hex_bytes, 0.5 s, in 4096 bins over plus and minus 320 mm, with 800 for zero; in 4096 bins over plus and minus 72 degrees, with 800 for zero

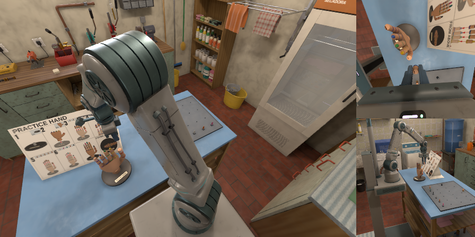R -291 543 383, 0 100 0, -46 0 89, 15. Base. Camera 776, 0 74 68, 100 0 0

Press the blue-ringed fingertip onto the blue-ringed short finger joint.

9E07067597FE7FD626FF8800800800
